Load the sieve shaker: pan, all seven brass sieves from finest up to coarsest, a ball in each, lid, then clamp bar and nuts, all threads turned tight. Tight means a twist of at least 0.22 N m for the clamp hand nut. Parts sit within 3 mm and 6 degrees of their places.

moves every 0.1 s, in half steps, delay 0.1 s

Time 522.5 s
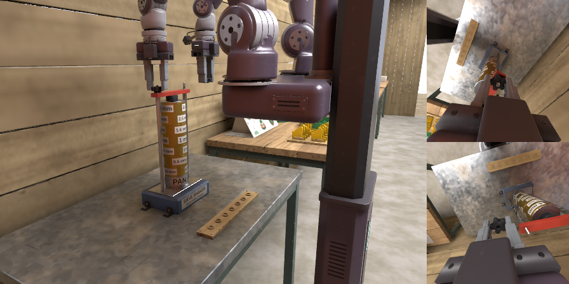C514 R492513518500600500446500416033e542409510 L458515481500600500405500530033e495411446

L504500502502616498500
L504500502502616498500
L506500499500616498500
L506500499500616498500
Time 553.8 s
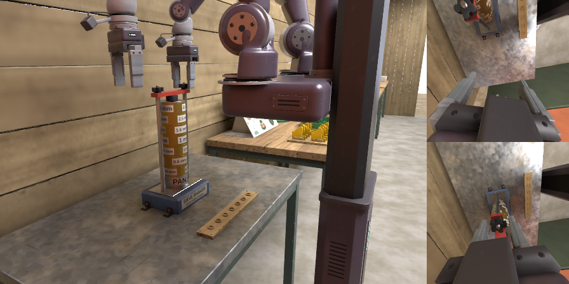C514 R474517510500600500591500459046e527416507 L445510447500600500562499421094e495409432

R502498500500384500500
R502498500500384500500
R500500500498384500500
R500500500498384500500
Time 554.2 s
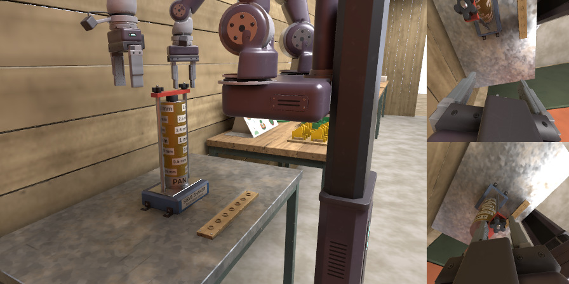C514 R474517510499600500592500540046e528415507 L445510447500600500562499421094e495409432

R502500500500386500500
R502498500500384500500
R502498500500384500500
R502500500500386500500
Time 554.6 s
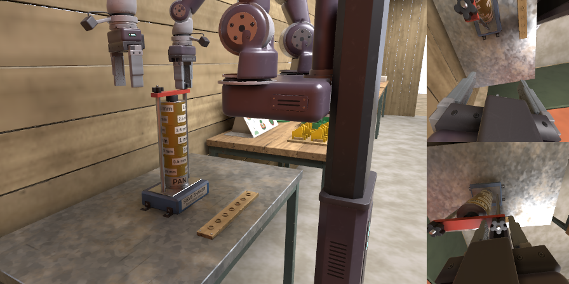C514 R474517510499600500531500595046e528416507 L445510447500600500562499421094e495409432

R502500500500386500500
R500500500500384500500
R500500500500384500500
R502500500500386500500
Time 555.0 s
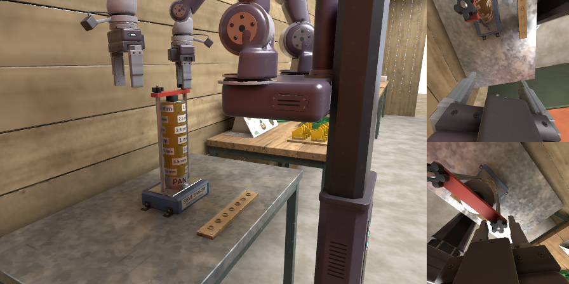C514 R474517510499600500450500587046e528416507 L445510447500600500562499421094e496409432

R502498500500384500500
R502498500500384500500
R502500500500386500500
R502500500498384500500
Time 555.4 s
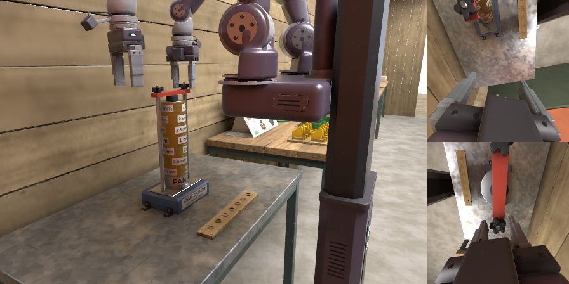C514 R474517510500600500402499521046e528416507 L445510447500600500562499421094e496409432

R500500500498384500500
R500500500500392500500
R502500500500432500500
R502498500500474500500
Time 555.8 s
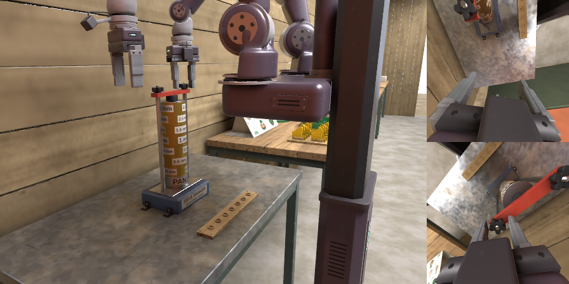C514 R474517510500600500418500443046e527416507 L445510447500600500562499421094e496409432

hold
R500500500500500500476
hold
hold
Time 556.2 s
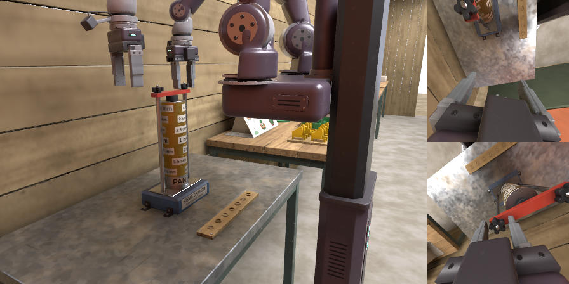C514 R474517510500600500425500434038e527416507 L445510447500600500562499421094e496409432

R498500498
R498500498500508502500
R498500498500548502500
R498500498500590502500
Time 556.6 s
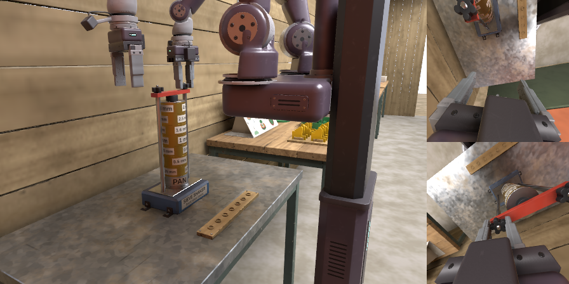C514 R475517510500600500424500435033e527416507 L445510448500600500562499421094e495409432

R498498498500612502500
R498498500502616500500
R498498500502616500500
R498498500502616500500
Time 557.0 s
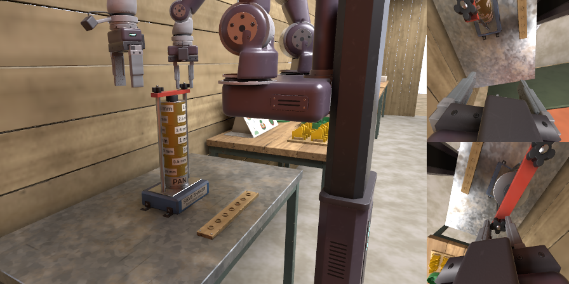C514 R475517510500600500400500501033e528416507 L445510447500600500562499421094e496409432

R498498500502618500500
R500498500500618500500
R500498500500618500500
R500498500502616500500
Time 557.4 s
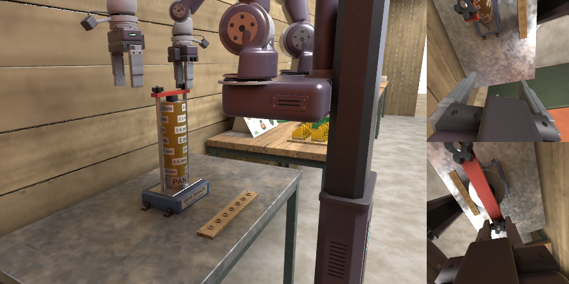C514 R474517510500600500434500575033e527416507 L445510447500600500562499421094e496409432

R500498500502616500500
R502498500502616500500
R502498500502616502500
R502498500502616500500
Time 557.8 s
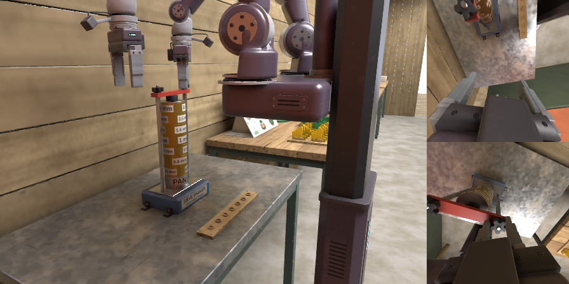C514 R474517510500600499512501599033e527416507 L445510448500600500562499421094e496409432

R502498500502614500500
R504498500502616500500
R504498500504616500500
R504498498502614498500
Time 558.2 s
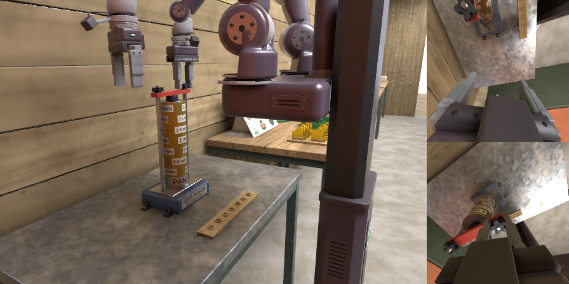C514 R474517510499600499582501557033e528416508 L445510448500600499562499421094e495409432

R504498498502614498500
R504498498502616498500
R502498496502616498500
R502498496500616498500
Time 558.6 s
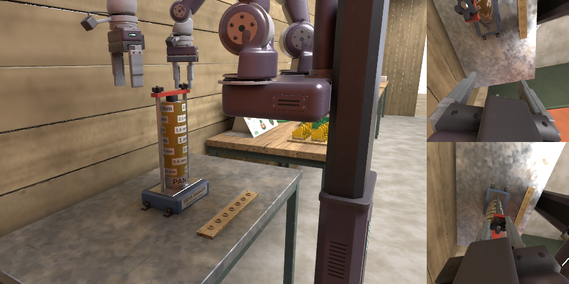C514 R474517510499600500597501478033e528416507 L445510448500600499562499421094e495409432

R502498496500616498500
R502498496500608500500
R500498496500570500500
hold
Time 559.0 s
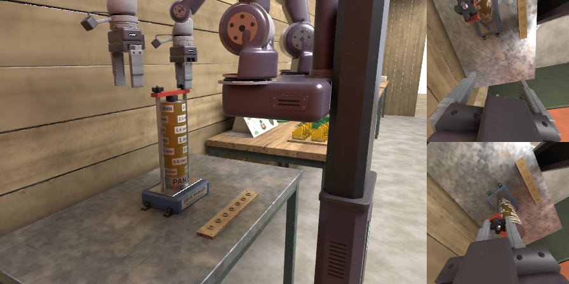C514 R474517510499600500550501414033e528416507 L445510448500600499562499421094e496409432

hold
hold
R500496496500500500513
hold
